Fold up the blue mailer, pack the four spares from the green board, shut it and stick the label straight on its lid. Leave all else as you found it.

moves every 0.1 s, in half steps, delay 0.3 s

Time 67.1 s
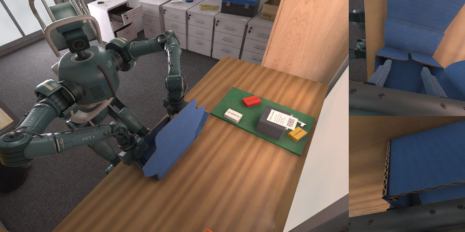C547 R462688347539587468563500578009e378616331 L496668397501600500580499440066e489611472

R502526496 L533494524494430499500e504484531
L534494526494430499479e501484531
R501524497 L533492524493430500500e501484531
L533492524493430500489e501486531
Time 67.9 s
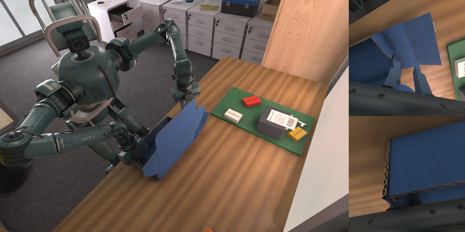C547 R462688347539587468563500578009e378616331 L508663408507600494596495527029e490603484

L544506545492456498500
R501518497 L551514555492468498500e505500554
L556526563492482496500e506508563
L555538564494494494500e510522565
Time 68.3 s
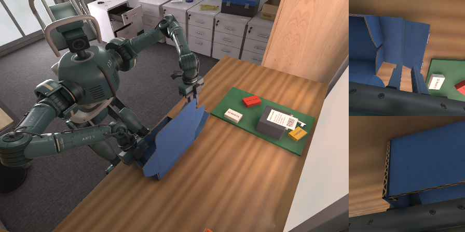C547 R462688347539587468563500578009e378616331 L516662416511599491571499571020e491601493

R503516498 L537558545492500496500e513530552
L518576519490502499500e512532533
R502514496 L506586501490502499500
L499582496490502499500
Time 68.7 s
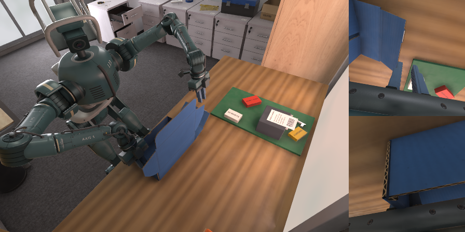C547 R462688347539587469563500578009e378616331 L527668430516598486562501578020e492603506

L498554497493500500500
L501520497
hold
hold
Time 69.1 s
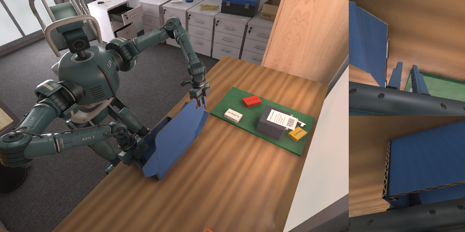C547 R462688347539587469563500578009e378616331 L528685431516596479563506577020e495611511

hold
hold
L502502496
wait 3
L489492483498502501505
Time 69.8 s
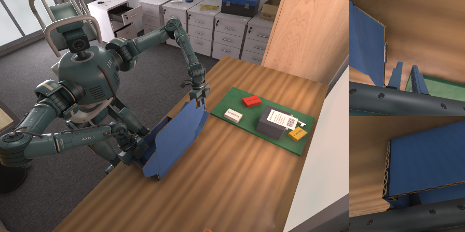C547 R462688347539587469563500578009e378616331 L528686431516596478563507578020e495612511

L477480465496502505514
L471468459
L469462461498500501512e493476476
L469458461498502501500e491472475
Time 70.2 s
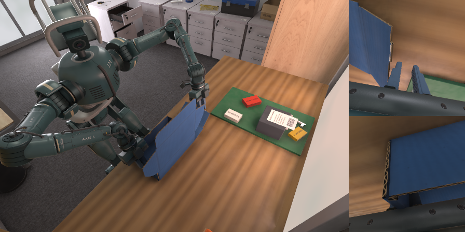C547 R462688347539587469562500578009e378616331 L527685429516596478563508577023e495612510

L472458461498502501513
L473458463
L472460461499500503515
L468466456498500504500
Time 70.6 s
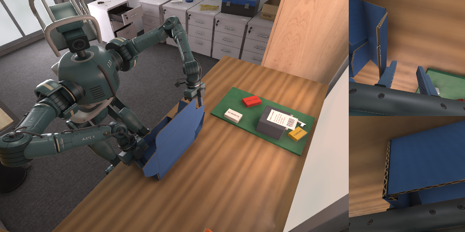C547 R462688347539587469562500578009e378616331 L520676420514596475564511576048e494608505

L466474453493500504514
L467484454491500504500e493490478
L466494456488502503509e496494483
R502514499 L470502458485502503500e499500488
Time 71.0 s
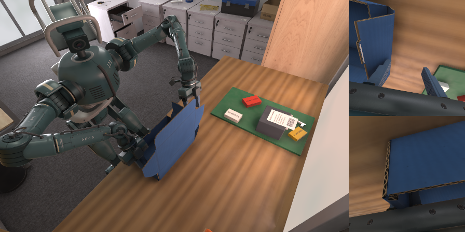C547 R462688347539587469562500578009e378616331 L513667411512596474564513576072e493604500

L472510461485502503508
L474518464485502503500
L476522468485502503500
L481528472487502502500
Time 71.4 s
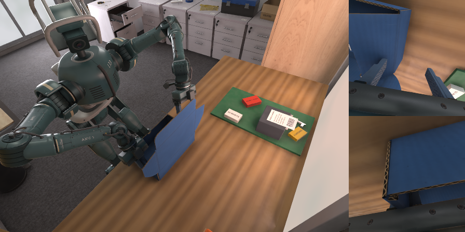C547 R462688347539587469562500578009e378616331 L507666402510593465564521574089e492603496

L485532477490500499488
L486536483494498492500
L488536486502496484474
L492538491510494479500e478472457
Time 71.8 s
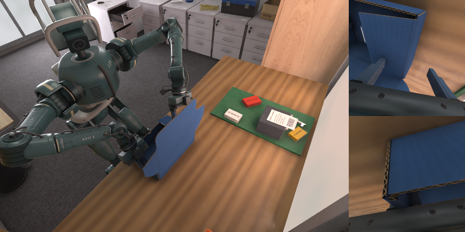C547 R462688347539587469562500578009e378616331 L502671396509589455564529571093e493605494

L497538495514492474478e472466447
L500532500512494475500
L502530503512494478481e485492462
L503532505512494482500
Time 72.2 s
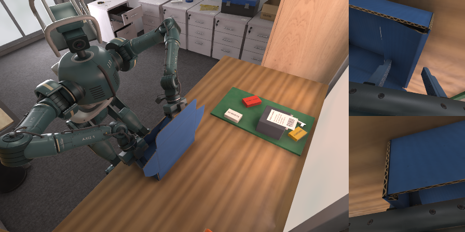C547 R462688347539587469562500578009e378616331 L500678394522588458565519574063e491603488

L506532506513496487481
L506520506507498493500
L504506507503498498482
L504500507
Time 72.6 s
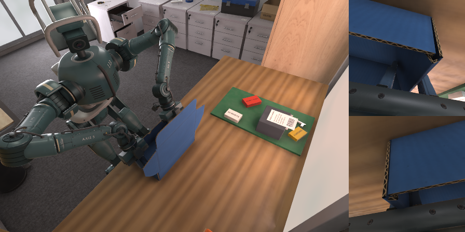C547 R462688347539587469562500578009e378616331 L500684394537587466563503577035e487600479

L502498503500502500491e509508513
L501498504498502501493
L501498504499500503495
L501496502501502502495
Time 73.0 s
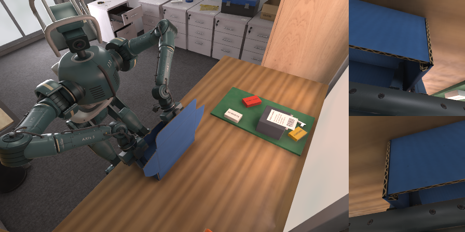C547 R462688347539587469562500578009e378616331 L501685396540586469562499578011e486600478

L501496502499502503500
hold
hold
L500504500498502504506
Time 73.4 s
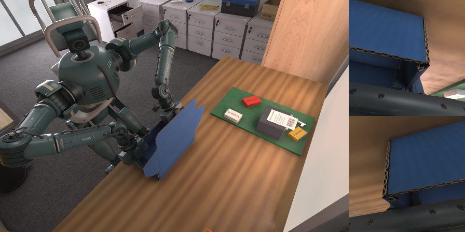C547 R462688348539587469562500579009e378616331 L501685397540586470562499578008e487601479

L500508500
L500512500
L500516500499502503506
L501522502
L501528502
